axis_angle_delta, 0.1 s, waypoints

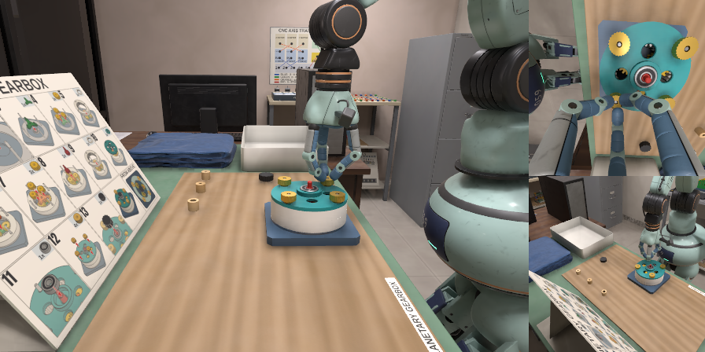R 286 108 96, 0 0 -100, 97 -24 0, 11, tips 0 -13 144, 13 5 145, -11 8 144. Base. Camera 286 726 288, 18 -93 -31, -98 -19 1

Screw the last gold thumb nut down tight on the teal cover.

position: 0.0 0.0 0.0; rotation: 0.00 0.00 -1.00 4.0; gripper: 0.0; thumb: 0.0 1.5 -0.9; index: -2.4 -1.1 -1.7; middle: 2.1 -1.4 -1.7
base: 0.0 0.0 0.0
